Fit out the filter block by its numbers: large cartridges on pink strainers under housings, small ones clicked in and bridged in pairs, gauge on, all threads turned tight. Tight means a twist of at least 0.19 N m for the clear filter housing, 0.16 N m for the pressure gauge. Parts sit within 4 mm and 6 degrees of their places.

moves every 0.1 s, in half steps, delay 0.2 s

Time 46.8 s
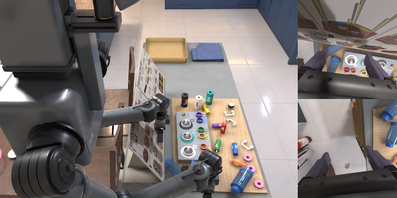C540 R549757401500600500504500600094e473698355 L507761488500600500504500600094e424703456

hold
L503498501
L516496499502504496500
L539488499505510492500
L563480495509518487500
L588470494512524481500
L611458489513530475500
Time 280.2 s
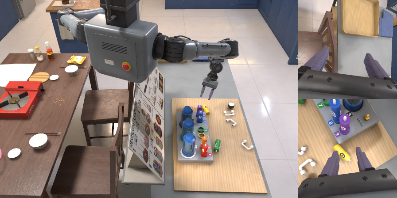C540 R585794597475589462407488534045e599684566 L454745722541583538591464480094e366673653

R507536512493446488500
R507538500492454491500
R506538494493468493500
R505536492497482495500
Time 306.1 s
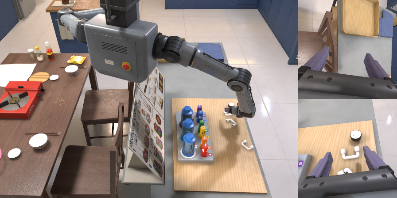C540 R628806581486563577599504515082e601694511 L454745722541583538591464480094e366673653

hold
hold
R498522508500502500500e495522518
R496542517501504502500
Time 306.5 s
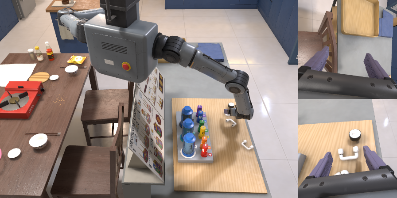C540 R628809582489563577599500515082e600697513 L454745722541583538591464480094e366673653

R494544520
R496536517500502500478
R501522509
hold
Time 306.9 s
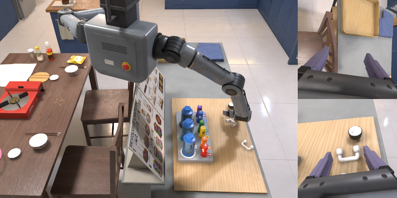C540 R627815585489562578599501513082e597705517 L454745722541583538591464480094e365673653

R500502500
hold
hold
hold
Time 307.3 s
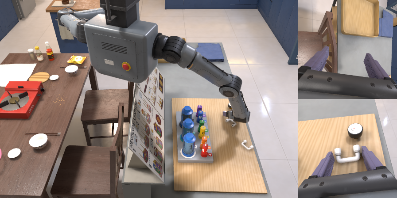C540 R627818586490562578599500513066e595708519 L454745722541583538591464480094e365673653

hold
R500500500500500500497
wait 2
R500474500
R500446500499502503500
R501434497494506516500
R488436496486510530500
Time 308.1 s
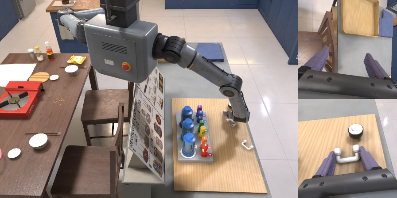C540 R627816586490562578599501512063e596705518 L454745722541583538591464480094e365673653

R472438494478514544500
R462444489473520555500
R451450486466524559500
R440458484462526560500
